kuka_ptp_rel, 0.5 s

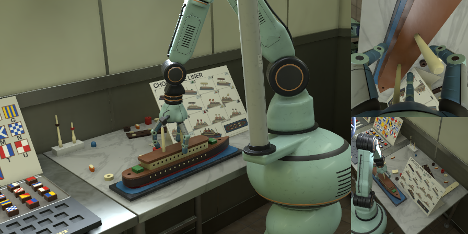R joints -43 20 134 -19 19 60, 265 241 922, 8 2 -100, 100 0 8, 92, tips 0 -59 147, 44 27 146, -44 27 147. Torso joints 304. Base. Camera -776 1048 1430, 75 -59 -30, -63 -77 -6

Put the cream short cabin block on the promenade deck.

PTP_REL {A1 -0.23, A2 -1.25, A3 0.06, A4 0.30, A5 1.10, A6 -0.44}
GRIP(92.0)
